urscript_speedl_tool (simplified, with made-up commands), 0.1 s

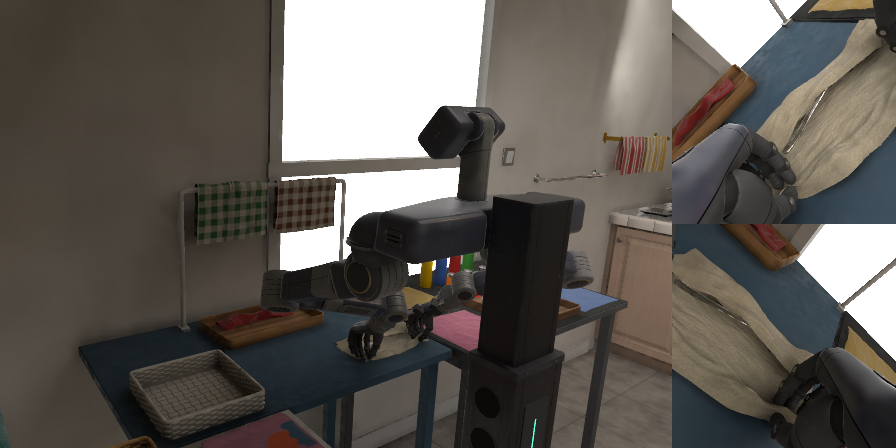R 283 694 1553, -5 100 6, -73 -8 68, 9, tips 16 39 121, 21 60 124, 4 65 124, -13 63 122, -28 64 110. L 120 693 1418, -5 100 7, 45 9 -89, 3, tips 16 -41 121, 21 -58 124, 4 -61 124, -12 -59 121, -27 -61 109. Base. Camera 706, 1 22 98, 100 -4 0

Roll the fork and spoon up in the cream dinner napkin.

right: speedl(in_tool([0.000, 0.000, 0.000, 0.00, 0.00, 0.00]), a=5)
right: rq_move(243)
right: set_thumb([0.000, 0.000, 0.000])
right: set_index([0.000, 0.000, 0.000])
right: set_middle([0.000, 0.000, 0.000])
right: set_ring([0.000, 0.000, 0.000])
right: set_little([0.000, 0.000, 0.000])
left: speedl(in_tool([0.005, 0.000, -0.002, 0.05, 0.04, 0.00]), a=5)
left: rq_move(236)
left: set_thumb([-0.010, 0.010, 0.011])
left: set_index([0.000, -0.008, 0.011])
left: set_middle([0.000, 0.000, 0.000])
left: set_ring([0.000, 0.000, 0.000])
left: set_little([0.000, 0.000, 0.000])
set_base([0.000, 0.000, 0.00])
